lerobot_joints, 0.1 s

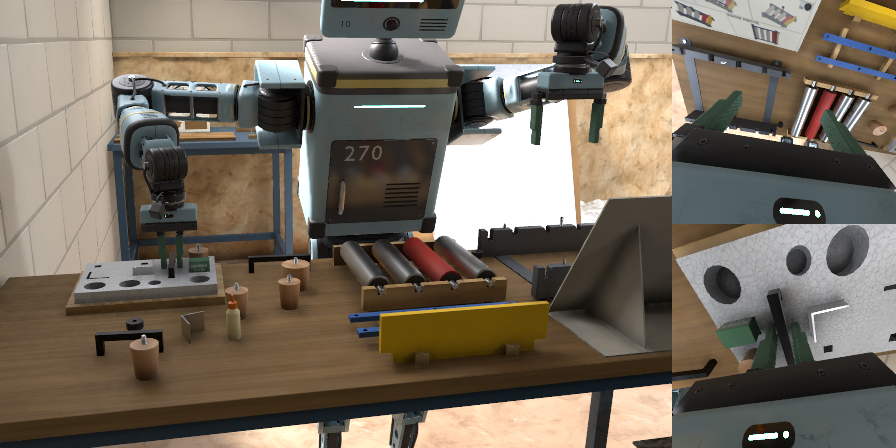R joints 86 103 -88 123 83 -71 21, 280 -506 907, -1 0 -100, 1 -100 0, 21. L joints 131 42 -90 90 107 -106 50, 500 244 1185, 0 1 -100, 0 -100 -1, 110. Torso joints 464. Base. Camera 1656 -442 1363, -94 20 -27, 20 98 1
{"right_j1.pos": 86.1, "right_j2.pos": 102.9, "right_j3.pos": -87.6, "right_j4.pos": 123.0, "right_j5.pos": 83.1, "right_j6.pos": -70.9, "right_j7.pos": 21.1, "right_grip.pos": 19, "left_j1.pos": 131.4, "left_j2.pos": 41.7, "left_j3.pos": -89.6, "left_j4.pos": 89.9, "left_j5.pos": 106.8, "left_j6.pos": -105.5, "left_j7.pos": 50.5, "left_grip.pos": 100, "t1.pos": 464.0, "forward.pos": 0.0, "left.pos": 0.0, "turn_left.pos": 0.0}

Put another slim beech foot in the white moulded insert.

{"right_j1.pos": 86.6, "right_j2.pos": 103.5, "right_j3.pos": -86.2, "right_j4.pos": 123.6, "right_j5.pos": 84.1, "right_j6.pos": -72.4, "right_j7.pos": 20.9, "right_grip.pos": 24, "left_j1.pos": 131.4, "left_j2.pos": 41.7, "left_j3.pos": -89.6, "left_j4.pos": 90.0, "left_j5.pos": 106.8, "left_j6.pos": -105.5, "left_j7.pos": 50.5, "left_grip.pos": 100, "t1.pos": 464.0, "forward.pos": 0.0, "left.pos": 0.0, "turn_left.pos": 0.0}
